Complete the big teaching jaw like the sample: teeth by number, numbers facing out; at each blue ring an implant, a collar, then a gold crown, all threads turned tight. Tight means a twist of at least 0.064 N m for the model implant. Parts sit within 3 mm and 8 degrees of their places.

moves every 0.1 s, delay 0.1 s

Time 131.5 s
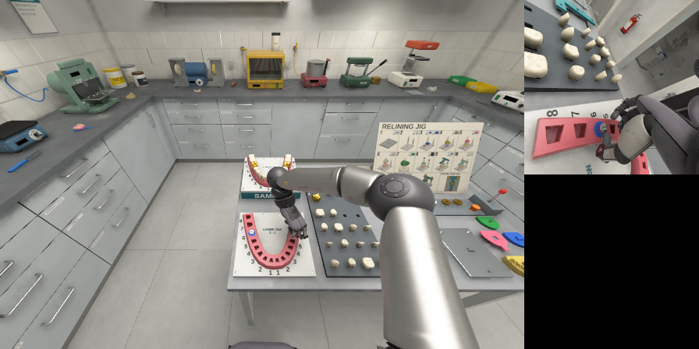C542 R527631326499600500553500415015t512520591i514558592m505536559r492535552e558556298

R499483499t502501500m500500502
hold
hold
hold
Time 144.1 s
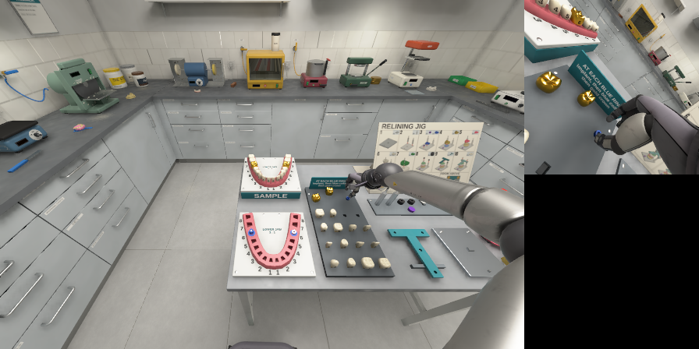C542 R586625365498600499501501600014t513520604i513559606m505536563r492534555e592552273

R508516502
hold
hold
hold
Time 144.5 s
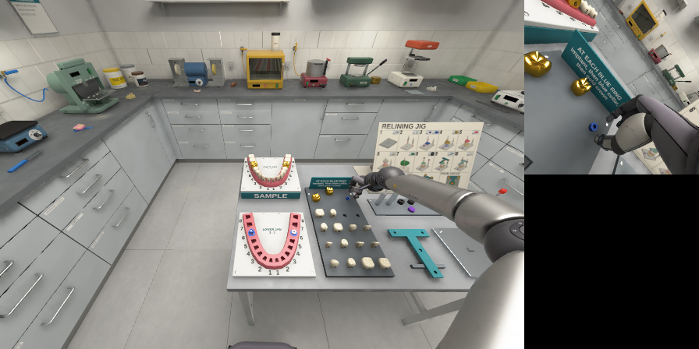C542 R590630367499600499500501600014t513520604i513559606m505536563r492534555e592557275

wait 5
R498498500
hold
hold
hold
R496506500
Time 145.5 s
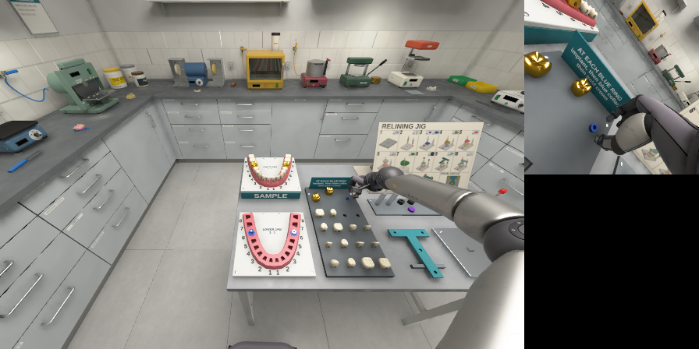C542 R590630367499600500500500600014t513520604i513559606m505536563r492534555e592557275

R494512501
R494517501e494503508
R495516501e495504507
R497511500
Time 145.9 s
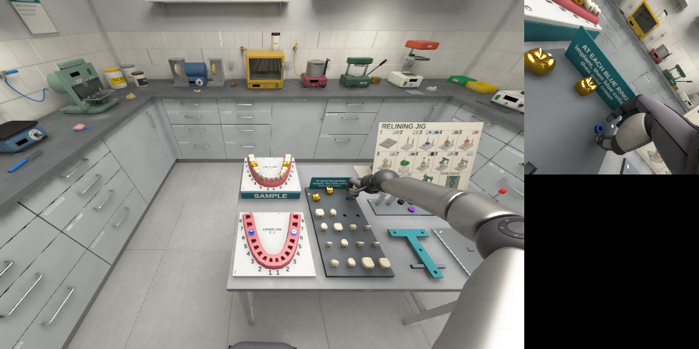C542 R589634367499600500500500600014t513520604i513559606m505536563r492534555e591558277

hold
hold
hold
hold
hold
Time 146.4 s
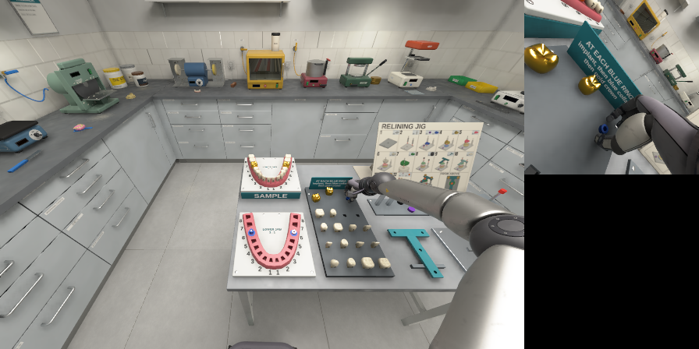C542 R588636368499600500500500600014t513520604i513559606m505536563r492534555e590559278

hold
Rt500504500i500494500
hold
Rt499504500i500493499
Rt500504500i501492499
hold
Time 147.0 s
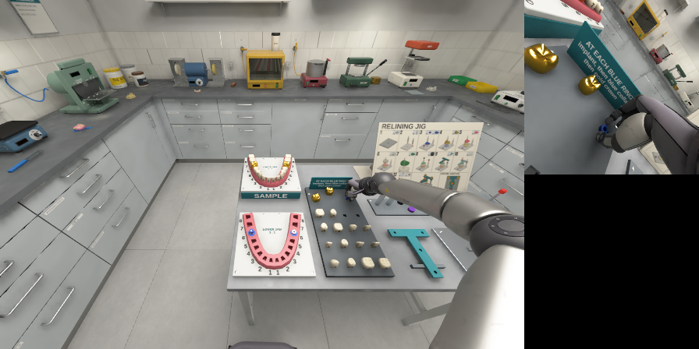C542 R588636368499600500500500600008t513524604i513553605m505536563r492534555e590559278

Rt500504500
Rt500501500i500499500
Rt500505499i500495499m500500498r500500499
R499495499i501495498m500500497r500500498
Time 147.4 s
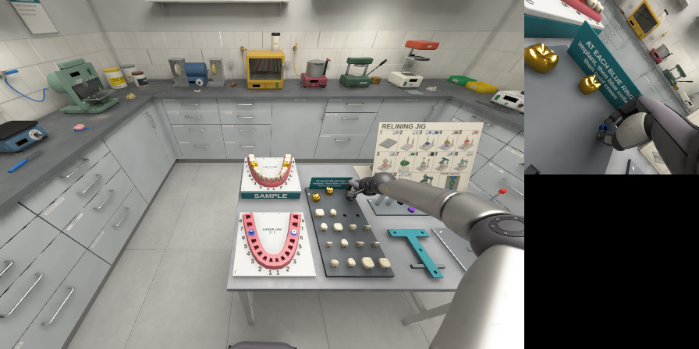C542 R588636368499600500500500600005t513526605i513550606m505536563r492534555e590559278

R499485499t500506498i501493498
R496473498i501495499m500500497r500500498
R490464494t501505499m500500497r500500498
R478466486500499499500t500501500r500500498
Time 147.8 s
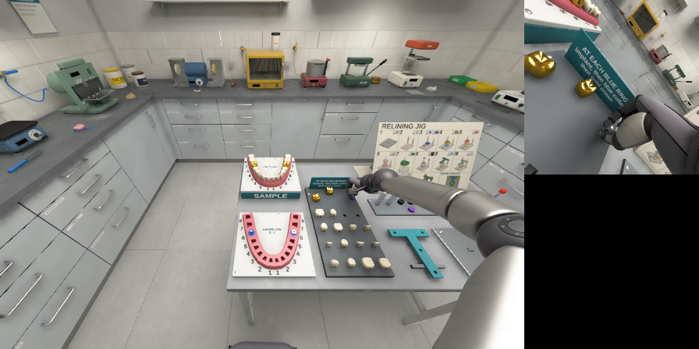C542 R588631367499600500501500600000t513531603i514545604m505537559r492534553e591557276

R463476476e493462487
R451487468t500501501i500499501m500500505r500499504
R445495464500500500500
R444498461t500502501i500498500
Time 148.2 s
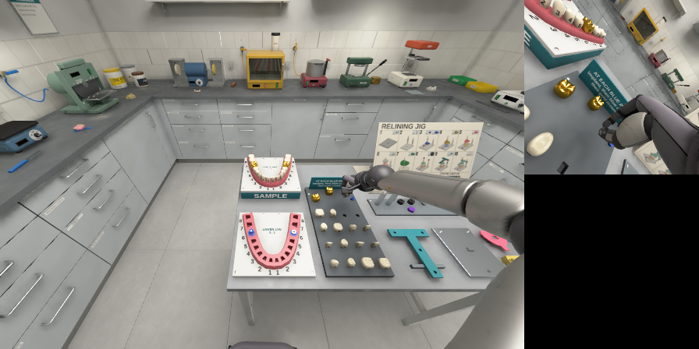C542 R576624360500600500500500600000t513532604i514545605m506536560r492534553e589546273

R445500460t500503501i500497500e469460497
R459500470t500504500e480475496
R476500482t500502499
Rt500507498i501493498m500500498r500501498
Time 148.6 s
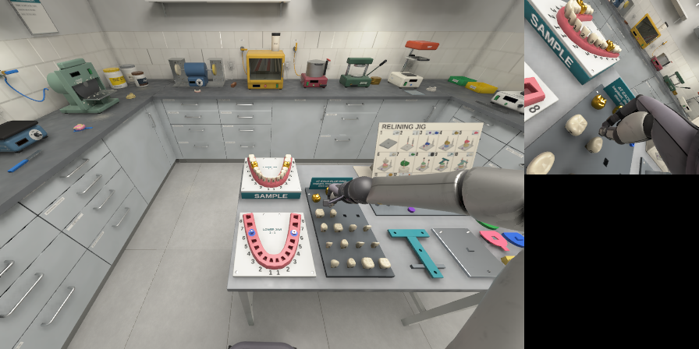C541 R560624349501600500500500600000t513533605i514544606m505537563r492533556e580532272

Rt500505498i501494498m500500497r500500497
hold
Rm500500497r500500498
Rt501505499i501498499
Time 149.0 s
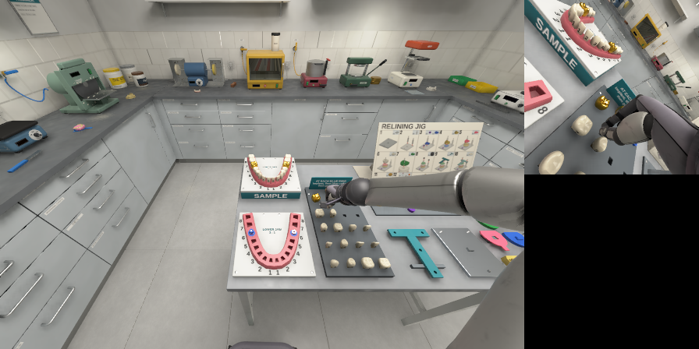C542 R559624348500600500500500600000t512533605i514541605m506537560r492533553e579531271

R501499500500501500500i500499500m500500499
R510497504500506500500t501500500i499505501m500500501r500500501
R522495510500513500500t500489500i498516502m500500503r500500502
R532495515500517500500t500481500i499522501m500500504r500500503
R537497517500519499500t500481499i499524500
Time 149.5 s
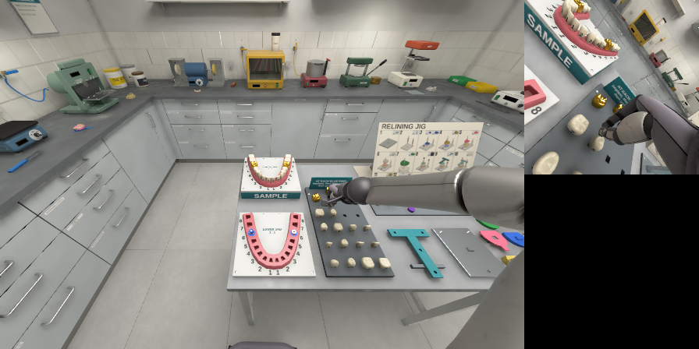C542 R562623349500600500506500600000t513531605i514544606m506537559r492534553e578531271

R538498518500519499500i500515498
R538499518500520500500t500495499i500506498
R538499517501519500500
R538499517501519500500
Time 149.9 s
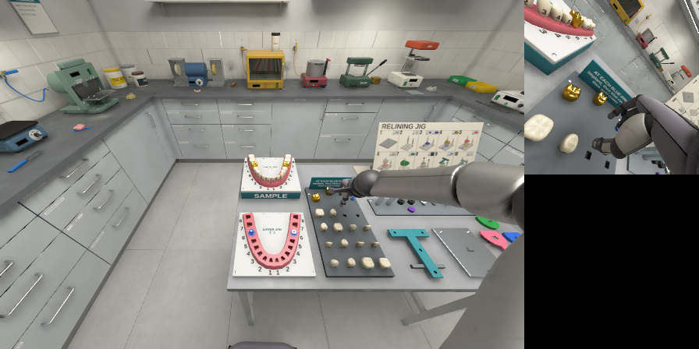C542 R574623355500600499527501596026t513513604i513566606m506537562r492534555e578533274

R535499516500517499500
R530498514500515499500
R521499509500511499500
R511499504
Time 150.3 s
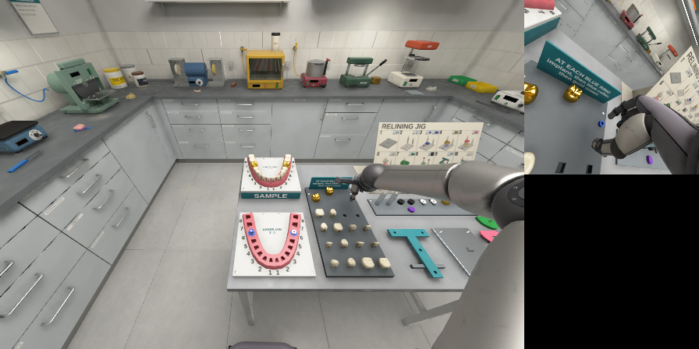C542 R586623361500600500546500589026t513513604i513566605m506537562r492534555e579537277

hold
hold
hold
hold
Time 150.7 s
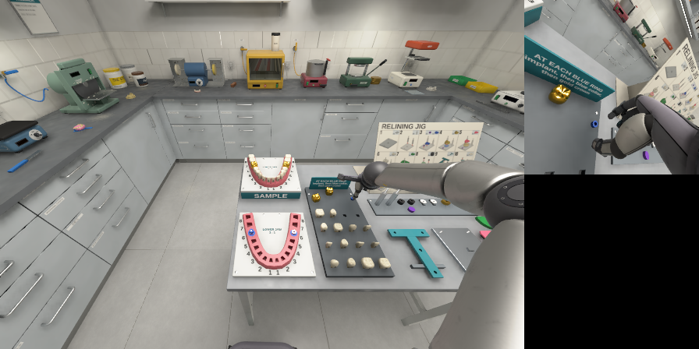C542 R589623362500600500551500586026t513513604i513566605m506537562r492534555e579538278

hold
R507506505500508500500t500505500i499495500
R514513509500516500500
R517519511500521500500
R513519510501520500500t500504500i500496500
R508514505501514500500
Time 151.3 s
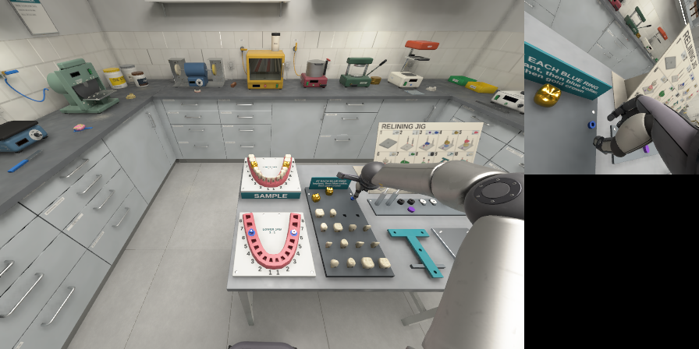C542 R593626364500600499562500579019t513517604i512561605m506537562r492534555e577542282

Rt500503500i501496500m500500499
Ri500499500m499500500
Rt500502500i500496500
Rt500501500i499500500m500500501
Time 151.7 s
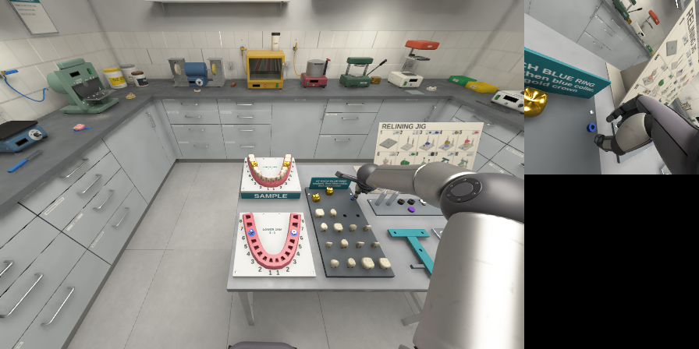C542 R595630365500600500571500570015t513520604i513558605m505537562r492534555e575545285

hold
Ri500501500
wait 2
R497505502
R495512504
R494517504
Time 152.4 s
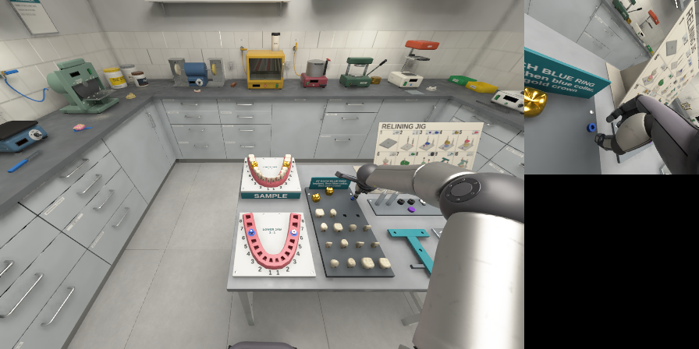C542 R595630366500600500571500570014t513521604i513558605m505537563r492534555e574545286

R495517503
R497511501
hold
hold
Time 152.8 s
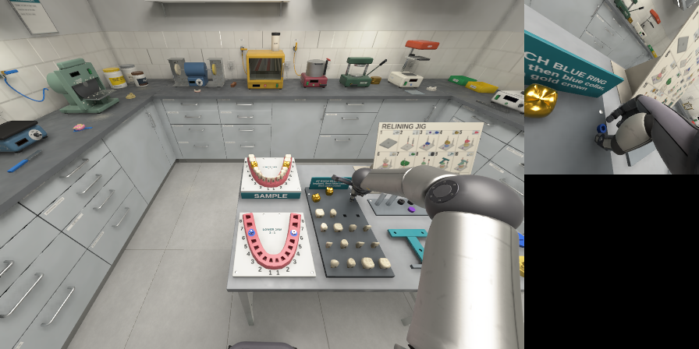C542 R594636367500600500571500570014t513521604i513558605m505537563r492534555e573548288

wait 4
Rt500504500i500495500
hold
Rt500504500i500495500
Rt500504500i501494500
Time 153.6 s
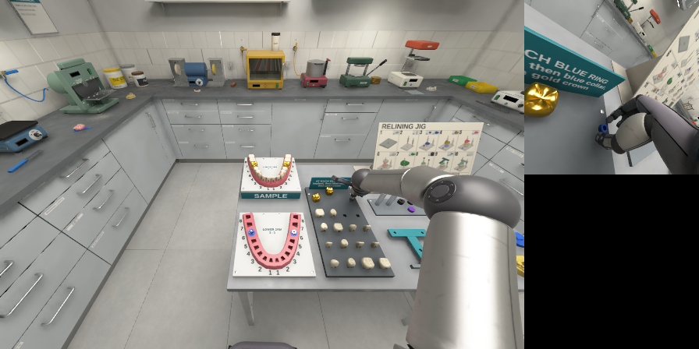C542 R594636367500600500571500570010t513523604i513556606m505537563r492534555e573549288

Ri501494500
Rt500503500i501494500
Rt500504500i501493500
Rt500501500i500496499
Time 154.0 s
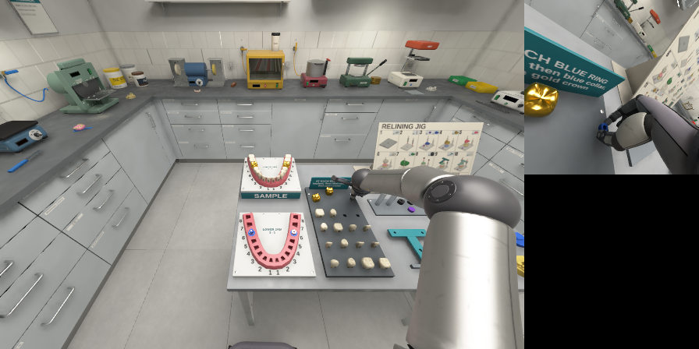C542 R594636367500600500571500570004t513527604i513551606m505537563r492534555e573549288

Rt500505498i501493497m500500498r500500499
Rm500500497r500500497
R499494499t500509498i501492498
R499484499m500500497
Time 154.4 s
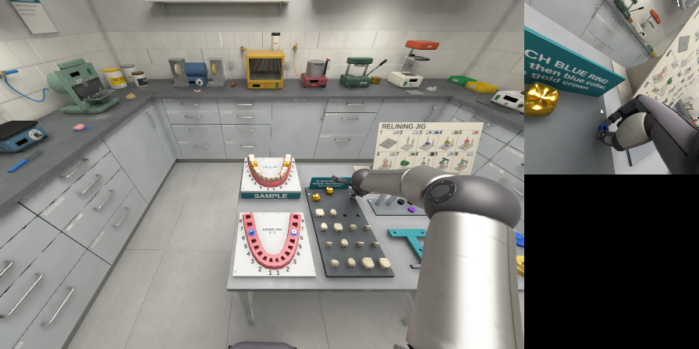C542 R594636367500600500571500570003t513527604i513548605m505537561r492534554e573549288

R495472497t501508499m500500497r500500498
R488463493
R475466485
R460477476m500500498r500501498e483464487
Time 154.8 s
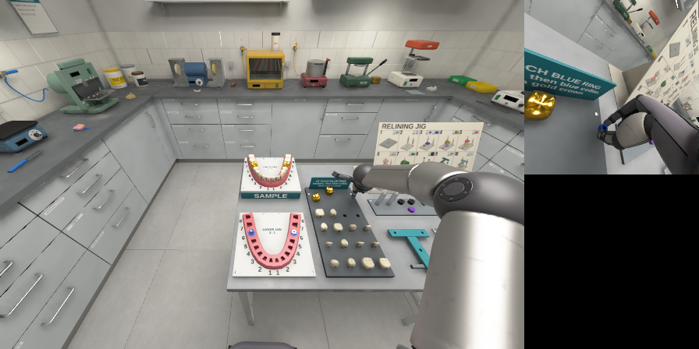C542 R592629366500600500571500570003t512527605i513549606m505537558r492534551e573544286

R448488468e474464489
R442495464
R440498462
R440499461
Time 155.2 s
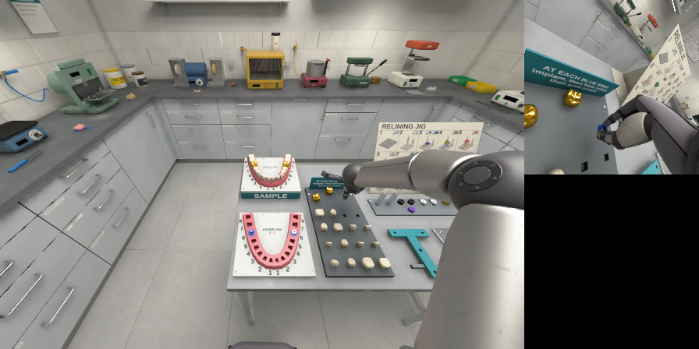C542 R578624358500600501571499571003t512527605i513548606m506537556r492535550e566532282

R440499461
R439500462
R439500462
R439500462
